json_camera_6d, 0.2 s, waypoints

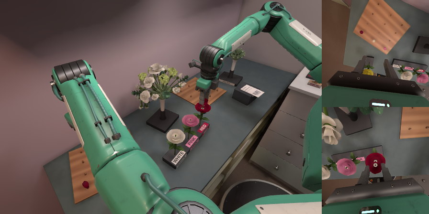R 199 -35 768, 3 76 65, 64 -51 57, 35. L -193 89 524, 3 75 66, 61 -54 58, 53. Base. Camera 687, -3 -76 -65
{"right": {"position": [0.199, -0.035, 0.768], "rotation": [-0.768, -0.400, 0.500, 0.639, -0.514, 0.572], "gripper": 0.035}, "left": {"position": [-0.193, 0.089, 0.524], "rotation": [-0.791, -0.388, 0.473, 0.611, -0.538, 0.581], "gripper": 0.053}, "base": [0.000, 0.000, 0.000]}

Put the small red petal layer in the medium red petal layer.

{"right": {"position": [0.199, -0.031, 0.773], "rotation": [-0.774, -0.398, 0.493, 0.632, -0.524, 0.570], "gripper": 0.031}, "left": {"position": [-0.192, 0.088, 0.524], "rotation": [-0.791, -0.388, 0.473, 0.611, -0.537, 0.582], "gripper": 0.053}, "base": [0.000, 0.000, 0.000]}
